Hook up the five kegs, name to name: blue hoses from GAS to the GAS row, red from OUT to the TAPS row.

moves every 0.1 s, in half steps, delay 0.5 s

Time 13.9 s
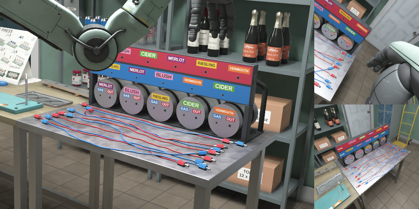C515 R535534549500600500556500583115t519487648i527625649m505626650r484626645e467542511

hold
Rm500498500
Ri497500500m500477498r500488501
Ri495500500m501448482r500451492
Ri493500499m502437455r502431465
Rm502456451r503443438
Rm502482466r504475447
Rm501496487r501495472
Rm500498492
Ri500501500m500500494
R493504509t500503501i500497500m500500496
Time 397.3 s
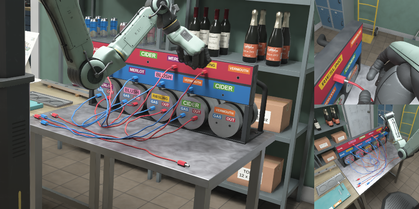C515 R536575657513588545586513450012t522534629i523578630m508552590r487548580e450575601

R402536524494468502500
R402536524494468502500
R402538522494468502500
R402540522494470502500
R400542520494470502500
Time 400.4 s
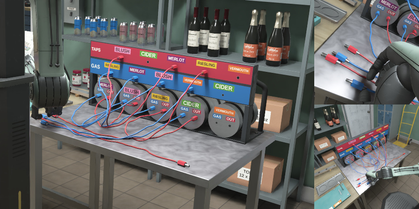C515 R402636665485598512564500577012t522534629i523578630m508552590r487548580e431579554

R500514500
hold
hold
Rt500501500i500498500
Rt500504500i500495500
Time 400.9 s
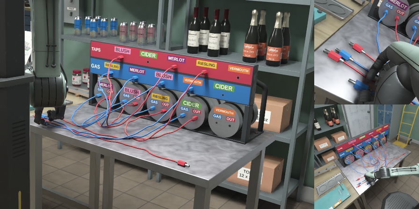C515 R403642669484598510557500582012t522534629i523578630m508552590r487548580e429580555

hold
Rt500504500i501495500
Ri501495500
Ri501495500
Rt500499500i500498500
Rt500503498i500496498m500500499r500500499
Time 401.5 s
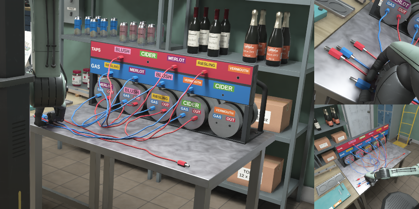C515 R403644669485598511557500582009t522535629i523576631m508552590r487548580e429580555

R500498500i501495498m500500497r500500497
R500490500
R500480500m500500497r500501497
R500476500t501504498
R500476500i500496498m500500498
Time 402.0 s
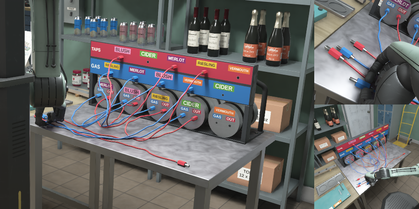C515 R403643669485598511557500582004t522538629i524570631m508552590r487548580e429580555

Rt501504499
R500496500
hold
hold
R500482500
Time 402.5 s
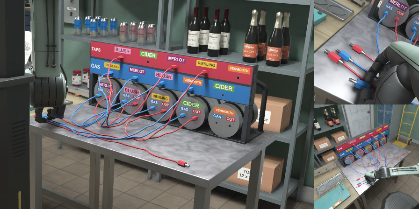C515 R403640668485598511557500582002t522539628i525569631m508552586r487549576e429580555

R504460498498502500500
R514438497494504500500
R526424498492506501500
R550426500492514505500
R574438502491522509500
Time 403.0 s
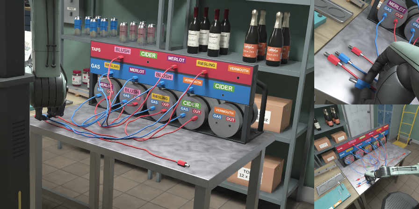C515 R403638669485598511557500582002t522539629i524569631m508552585r487549576e429580555

R586452501491526513500
R590464499493528513500
R593470493493528513500
R593472487495530514500
R594470481497532512500
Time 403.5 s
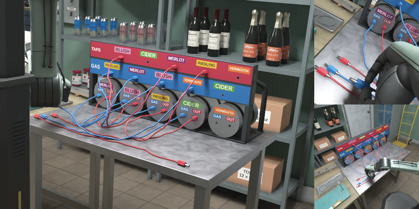C515 R409622668483598507562505578002t522539629i524569631m508552585r487549576e426580556

R594470475499532512500
R597470472499532510500
R599472466499534510500
R597474462501534508500
R596474457501534508500
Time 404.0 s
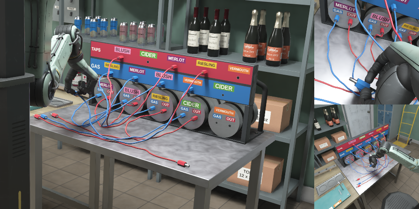C515 R433611667471595507578520559002t522539629i524569631m508552585r487549576e418581561

R594474453502534506500
R594474449504534506500
R592476447504534504500
R590478447502534504500
R590480447504534504500
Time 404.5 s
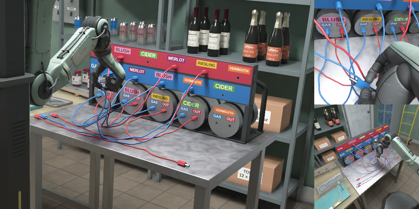C515 R459602659463591518590529533002t522539629i524569631m508552585r487549576e415582568

R594484449504534504500t500504498r500500499
R596488453503534508500
R600494458503534510500
R603502466505534512500
R604512474507532515500
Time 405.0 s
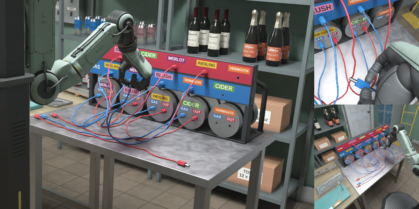C515 R484595646465588533593535505002t522539629i524569631m508552585r487549576e419582576

R602520484509530517500
R601530494510528521500
R596538506510524523500
R585544517510518523500
R574548522512514523500
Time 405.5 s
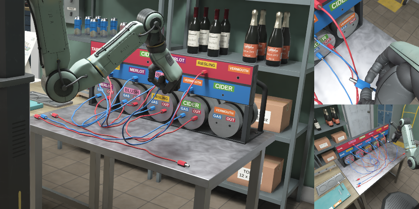C515 R511592634470582548587545478002t522539629i524569631m508552585r487549575e435581583

R562550527511512519500
R552550530509508517500
R545554536509508517500
R539564539507506513500
R531572545504504506500
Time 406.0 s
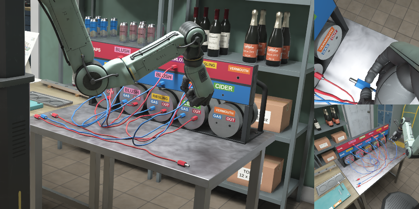C515 R538601634466570563568565465002t522539628i524569631m508552585r487549575e457575586

R520574546
R513572543498502498500
R507558533496502498500
R504540522
R501522512
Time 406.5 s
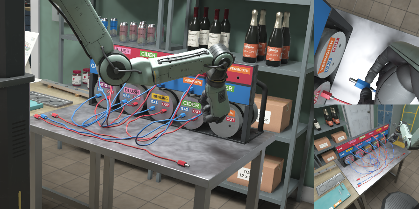C515 R552615643459556572552579468002t522539628i524569631m508552585r487549575e473567589

hold
hold
hold
hold
R504500504500496498500
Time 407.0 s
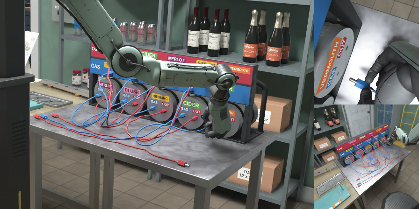C515 R556632653459556572551580467002t522539628i524569631m508552585r487549575e480561595

R508500507500492498500
R511498509500490500500
R509498509500488500500
R511498509500490498500
R511500511500492498500
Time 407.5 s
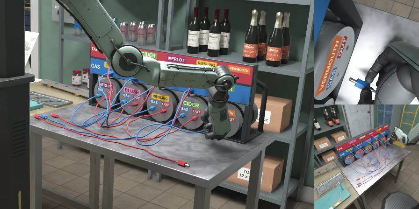C515 R556632654459556572551579467002t522539628i524569631m508552585r487549575e479562595

R509498511
R507498511
R505500510
R507500511
hold
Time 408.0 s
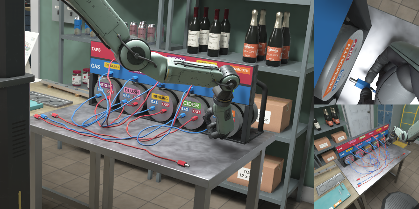C515 R558632656453557568555579472002t522539628i524569631m508552585r487549575e485556597

hold
hold
R502498502500502500500t500504498
R502496502500506500500
R502496502500508500500
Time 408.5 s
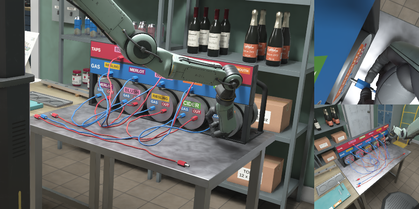C515 R560632659452557567556579473002t522539628i524569631m508552585r487549575e489552599

R500496502500506500500
R500496502500506500500
R502496502500508500500
R502496502500508500500
R502496504500506500500t501505498i501494497
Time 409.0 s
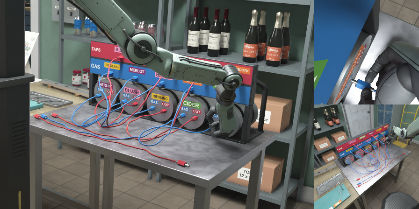C515 R560632659454557568555579472002t521539628i524569631m508552585r487549575e489553599

R502496504500506500500
R504496506500506500500t501506498i501493497m500500498r500500499
R507496511502506500500
R511496513t502507497i501492496r500500498
R507498511
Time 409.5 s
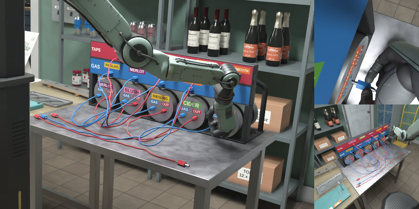C515 R561631659459557571553579468002t520539628i524569631m508552585r487549575e486555599

R504498506500500498500t503508497i502491495m500500499
R504498506
Rt504510496i502490494m500501498r500501499
Rt503507498i502492496m500500499
R502500504t501503499i501497499r500499500
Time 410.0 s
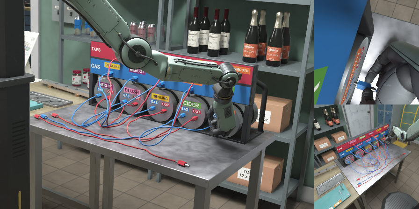C515 R562631660462556573551579466002t519540628i524569631m508552583r487549574e486555599

R498502502t500499500i500501500m500499501r500499501
Rm500500501
R498502500t500499500i499501500
R491502493502502500500t500498500i499502500
R483502487502504498500t500496500i499504500
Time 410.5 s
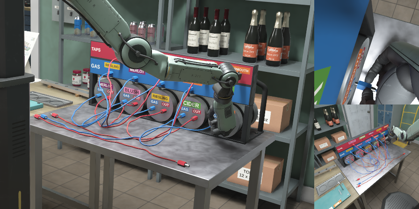C515 R562631660462557573552578466002t519540628i525569631m509553581r487550572e485556599

R479502484504506498500t501494501i499509500m500500502r500500502
R481500484504506498500t502496500i499508499m500500505r500499504
Rt503499500i500504499m499500506r500499505
R498500498t502502500r500500504
Ri500499500m500500502
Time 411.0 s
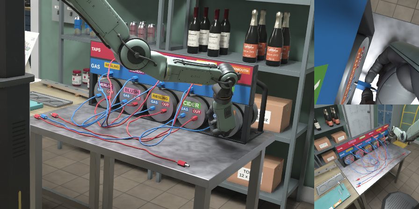C515 R561631660463556574552578466004t519538628i524570631m509553582r487549573e484557598

Rm500500502r500500502
Rt500504500i500495500
hold
Ri500495500
Rt500502500i500495500
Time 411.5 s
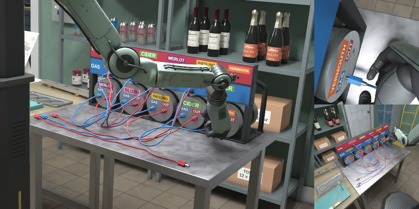C515 R558631657467555576552578466013t522533628i523579630m508552588r487548578e477563595

R498502502i500495500
Rt500502500i500495500
Rt500503500i500495500
Rt500504500i500495500
Rt500504500i500500499
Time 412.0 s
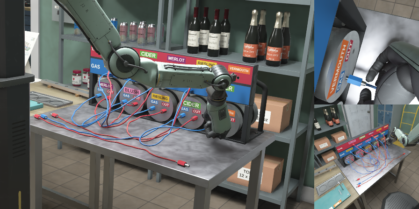C515 R558631657466555576552579466006t522538629i524574630m508552590r487548580e477563595

Rt500504500i500501500
Rt500504500
Rt500505500
Rt500500499i500499499
Rt501504497i501494497m500500498r500500498
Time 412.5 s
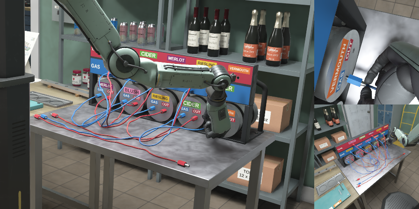C515 R557631657466555576552579466000t522542629i525567631m508552590r487548580e477563595

Rt502507496i502491496m500499496r500500496
R502498500
R506496506m500500496r500500496
R511496513t501509496i501492496m500500496r500500497
R515496517t501510495i501490495m500500496r500500497
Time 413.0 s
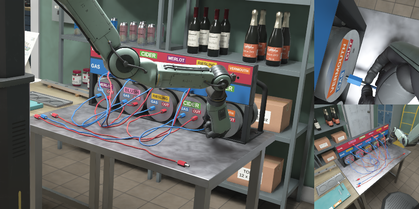C515 R557631657466555576552579466000t522546629i524568631m508552590r487548580e477563595

R516494521t503512494i502489494m500500496r500501497
R518494526t504513494i503488493m500500496r500501497
R520492530t504514493i502486492m500500496r500501497
R526488532t504515492r500501497
R533484539m500501498
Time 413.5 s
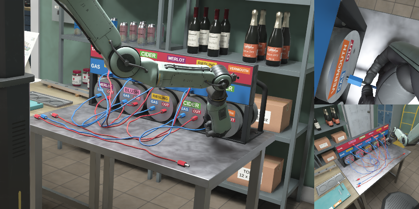C515 R558631658466555576551579466000t521546628i525566630m508552583r487548574e479562596

R537484543r500501498
R540482547m500502498r499502499
R540482549
Rt504514493
R535482541t504509496i499492496m500499503r500499502
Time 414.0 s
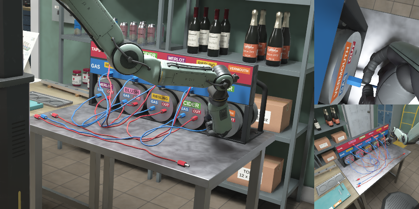C515 R559632658466555576550579465000t521547627i529565629m508552578r487550569e481560597

R530482532t502497501i497503500m500498509r501497508
R522486522t502489504i497512502m500499508r501498507
R515488511t503488504i498513502m500499509r500498508
R508492503t502491501i498513503m500500503r500499506
R495502488t500497499i498506501m500500504
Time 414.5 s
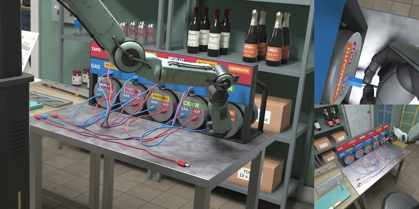C515 R559632659467555576549579464000t520546627i528565629m508554576r486552568e482559598

R493500483t500500499i499500500
Ri500498500
R498500498
Ri500499500
R500502502
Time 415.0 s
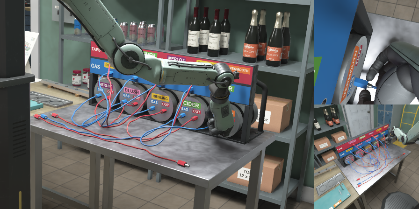C515 R561630660467555577552578466011t522535630i524578630m508552587r486548578e480560597

hold
R500494494t500499500i500501500
R505486482
R507476466500502500500
R504468454498504498500
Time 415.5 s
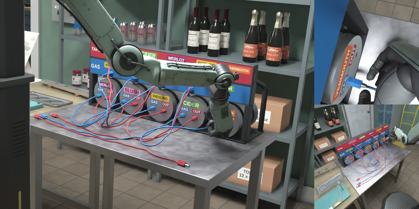C515 R560630658466555576552579466011t522535629i523579631m508552589r487548580e479561596

R496466448496508496500
R482468448494516496500
R474470448492520493500
R474482454493524491500
R477498460491528491500
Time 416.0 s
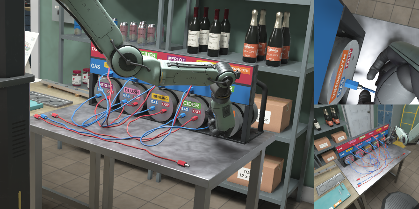C515 R561627654467555576551578465012t522534629i523579631m508552589r487548580e479562594

R477508464491530493500
R477510464489532493500
R475510464487532493500
R475508462487532493500
R473508460487532493500
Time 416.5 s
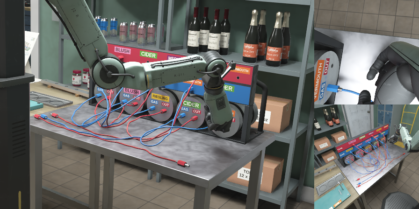C515 R558619639484562577550573452013t522534629i523579631m508552589r487548580e465571588

R473508458486530495500
R471508456484530495500
R469506455482530497500
R467506455482530499500
R467506457484530499500
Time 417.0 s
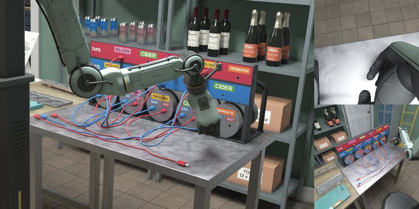C515 R552622628511571570537562431013t522534629i523579631m508552589r487548580e449578585

R467506461484532499500
R469504461482532501500
R471504464482530503500
R473504466484530503500
R474504468484532503500
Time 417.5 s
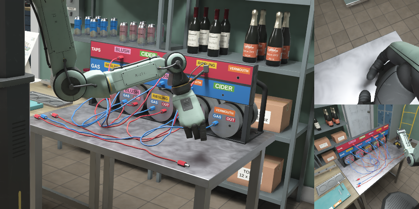C515 R545624615533579552516549414013t522534629i523579631m508552589r487548580e438581583

R474504470484532505500
R474502470486532505500
R476504470486532505500
R480516476485530507500
R483534481487528509500
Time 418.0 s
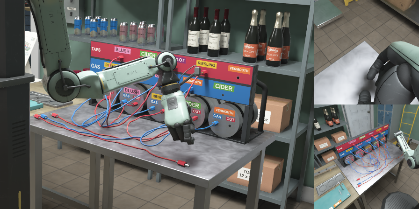C515 R537625603545585527489535407013t522534629i523579631m508552589r487548580e433581583

R491540487489524509500
R496540494493516508500
R498526498498508504500
hold
hold
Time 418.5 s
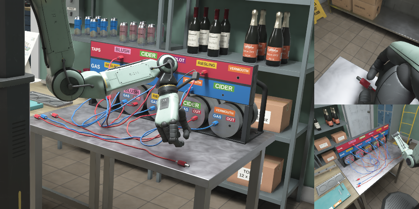C515 R530627594545589500460521411013t522534629i523579631m508552589r487548580e437581585

R500500500
Ri500499500
R500508494
R499516486
R497524484
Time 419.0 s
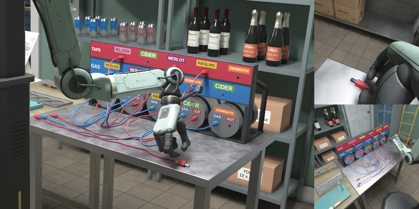C515 R528636591540591490447514416013t522534629i523579631m508552589r487548580e441580587

R499528488
R498528494
R500524498
R500514500
R500506500
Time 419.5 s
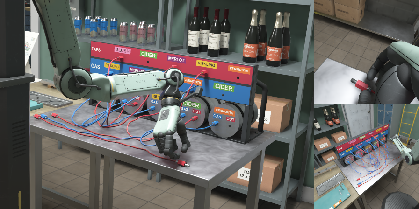C515 R528637590540591490448514416012t522534629i523579631m508552589r487548580e441580587

hold
Rt500504500i500497501
Rt500505500i500496501
Ri500496501
Ri501496501
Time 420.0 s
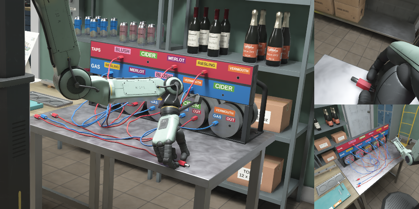C515 R528644588540591490447514416012t522534629i523578630m508552589r487548580e441580586

Rt500502500i501495501
hold
Rt500501499i500498499r500500499
Rt501506496i501494496m500500497r500500497
Rt502511494i502489493m500500496r500500496
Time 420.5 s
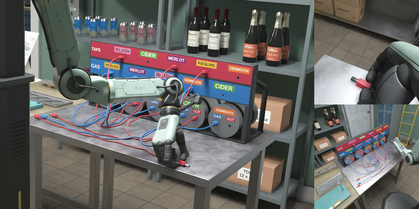C515 R528644588540591490448514416006t522538629i524574630m508552589r487548580e441580586

Rt501509495i501491495m500500496r500500496
R500492500t500504498i500496498m500500496r500500496
R500480500t500503499i500497499m500500496r500500497
R500476500m500500496r500500497
R500476498t501506498i501494498m500500496r500501497
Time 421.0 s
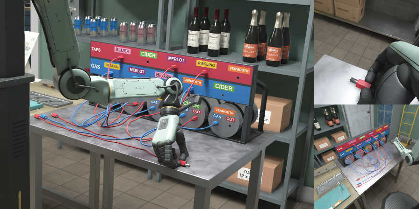C515 R528644588540591490448514416003t522539628i525570630m508552588r487548579e441580586

R500482498500502500500m500500496r500501497
Rm500500497r500501497
Rm500501498r500501497
Rm500501498r500501498
Rm500501499r500502499
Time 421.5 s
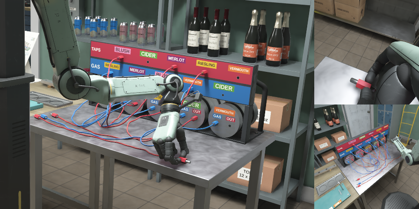C515 R528641588540591490448514416002t522539628i524570630m508552581r487548573e440580586

R502488504502500498500
R503472508506498494500
R505452514511498489500
R510434523513496485500
R523430536515492485500i501494497
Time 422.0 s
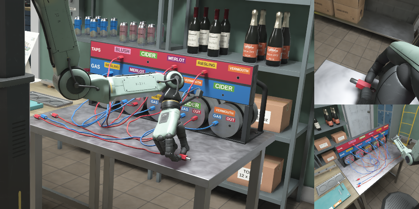C515 R528639588540591490447514416003t522539628i524569630m508553576r487550568e441580586

R534436547515486489500t501508497i502492496
R547452560508478497500t501509497i502491496
R556470573504470502500t501511496i502490495
R558484575504466504500t501508496i501492496m500501499r500500499
R557488571502466504500t501508497i501493497
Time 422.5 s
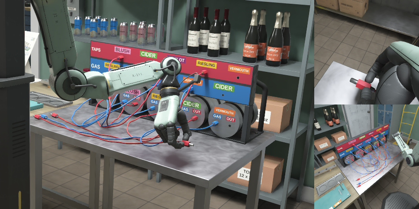C515 R531626593548587499451526417003t522539628i524569630m508554576r487552568e438580585

R553490566502464502500t501509496i501492496
R549494562502464500500t501511495i501490495
R546500558500464500500t502512495i502489494
R542504553500464500500t502513494i502488493
R538506549500464500500
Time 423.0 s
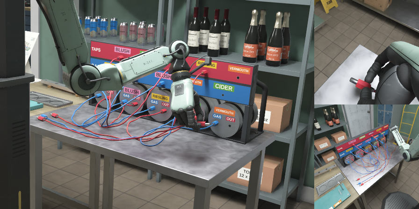C515 R545616612547587517473532409002t522540628i525569630m508554576r487552567e447578591

R535508545500464498500
R529508536500464498500
R526508530500464500500
R522506524500464500500
R519506518500464500500
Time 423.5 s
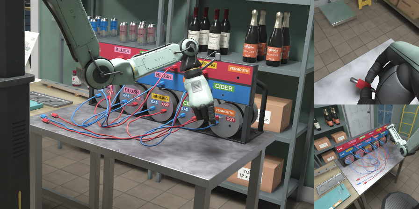C515 R557616629537587531505532405002t522540629i524569630m508555575r487552567e457573598

R515506511500466500500
R511506507500466500500
R508504505498464500500
R506504500498464502500t502509496i502491495
R506506500500466502500t501507497i501493497
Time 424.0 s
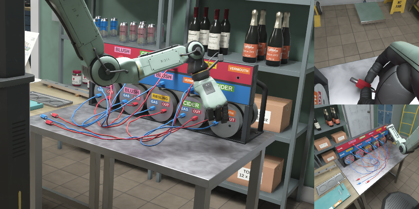C515 R564618639524588542537531413002t522540629i524569630m508555575r487552567e461571599

R506510500500466500500t501505497i501494497
R508524507500466500500t501506497
R511542517502470498500
R514546521502476498500t501507497
R512538521502484498500t501508497i502492496
